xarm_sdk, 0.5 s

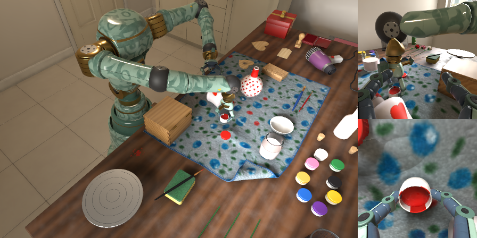R 508 77 771, -1 0 -100, -100 6 1, 30, tips 0 -23 96, 0 18 97. L 395 137 902, 59 -81 0, -81 -59 0, 54, tips 0 32 97, 0 -32 97. Camera 751 -527 1463, -41 52 -75, 79 62 0
right.set_servo_cartesian([507.6, 77.3, 771.3, 179.7, 0.0, -93.2])
right.set_gripper_position(305)
right.move_thumb(0.0, -22.7, 96.3)
right.move_index(0.0, 18.0, 96.6)
left.set_servo_cartesian([395.5, 136.7, 902.2, 75.3, -89.8, 50.5])
left.set_gripper_position(549)
left.move_thumb(0.0, 32.4, 96.6)
left.move_index(0.0, -32.2, 96.8)

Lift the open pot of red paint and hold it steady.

right.set_servo_cartesian([507.9, 77.5, 777.2, 179.7, 0.0, -93.2])
right.set_gripper_position(152)
right.move_thumb(0.0, -15.4, 95.3)
right.move_index(0.0, 7.8, 94.6)
left.set_servo_cartesian([395.4, 136.7, 902.1, 77.3, -89.8, 48.5])
left.set_gripper_position(552)
left.move_thumb(0.0, 32.6, 96.6)
left.move_index(0.0, -32.5, 96.8)
